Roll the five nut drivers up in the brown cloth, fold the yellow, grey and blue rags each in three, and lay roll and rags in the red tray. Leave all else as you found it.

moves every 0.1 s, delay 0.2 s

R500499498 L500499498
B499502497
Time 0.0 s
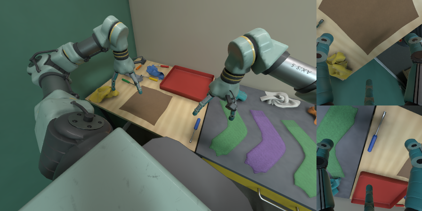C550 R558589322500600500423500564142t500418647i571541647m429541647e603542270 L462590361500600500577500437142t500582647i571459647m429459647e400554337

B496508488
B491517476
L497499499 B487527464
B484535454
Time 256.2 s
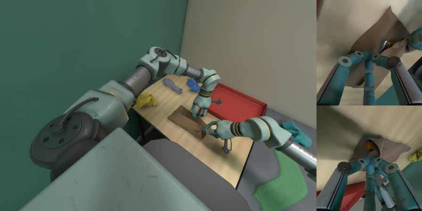C551 R567634315460583538440445557000t500492648i506506649m495505648e625581232 L562638340495596473536476410000t500506647i507495647m493495647e498555350

L505512492
L500507497m504502497
Li496502497
Lt500494497i494504496m506504496
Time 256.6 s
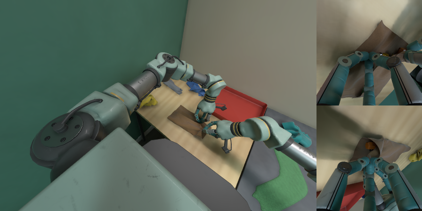C551 R567634315460583538440445557000t500492648i506506649m495505648e625581232 L567642335493596472530475408000t500506647i507495647m493495647e505558347

Lt500490495i489507493m511507493
L499499499t500489494i487508492m513508492
Lt500489494
Li487508492m513508492
L498499499t500489494i487509492m513509492
L498499500
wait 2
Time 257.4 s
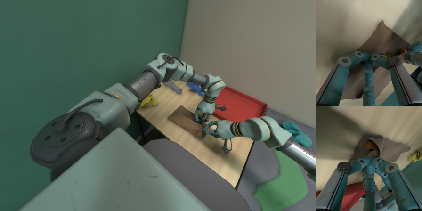C551 R567634315460583538440445557000t500492648i506506649m495505648e625581232 L567643335493596472531475408000t500505647i506495646m494495646e505559347

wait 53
L498498497
L497497495
L497497494
L496497494
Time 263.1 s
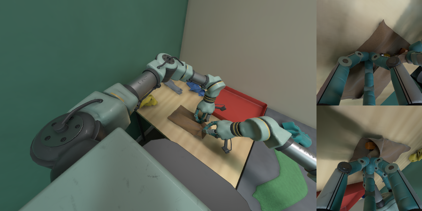C551 R567634315460583538440445557000t500492648i506506649m495505648e625581232 L566643335493596472531475408000t500505647i506496647m494496646e505559347

L496498494
L495498495
L495499495
L495499495
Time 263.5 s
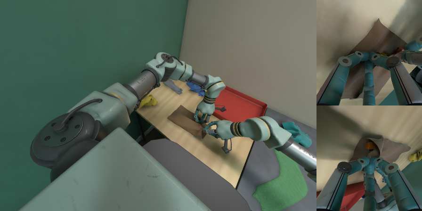C551 R567634315460583538440445557000t500492648i506506649m495505648e625581232 L565642333493596472531475408000t500505647i506496647m494496646e504559347

L495499494
L495498494
L495498495
L495498495
